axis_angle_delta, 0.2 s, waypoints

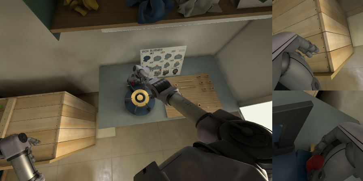R 580 -218 58, -10 2 -100, 64 77 -4, 25, tips 15 25 124, 22 65 125, 5 67 125, -12 43 56, -28 40 51. L 410 524 292, -54 21 -81, -84 -13 52, 96, tips 15 12 123, 26 -105 124, 5 -106 125, -16 -106 122, -40 -102 103. Base. Camera 208 -29 944, 31 -19 -93, -53 -85 0

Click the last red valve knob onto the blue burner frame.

right position: -0.1 0.0 -0.3; rotation: -0.38 0.92 0.09 0.1; gripper: 1.1; thumb: 0.5 4.5 -2.2; index: -0.2 -2.1 -0.9; middle: 0.0 -2.3 -1.0; ring: 0.0 0.0 0.0; little: 0.0 -0.1 0.1
left position: 0.0 0.0 0.0
base: 0.0 0.0 0.0
